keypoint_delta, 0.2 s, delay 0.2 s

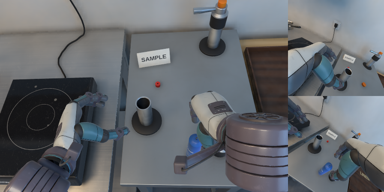R 90 523 204, 1 100 0, -9 0 100, 56, tips 22 20 153, 30 96 155, 6 98 154. L -132 524 258, 63 64 44, 57 0 -82, 88, tips 21 -4 153, 30 -112 154, 6 -112 154. Camera 703, -8 86 51, 100 9 0

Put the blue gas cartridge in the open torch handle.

R490506501498501496497499505t499499500i500502500m500499500 L532532508517467535493466527t500500500i500499500m500500500
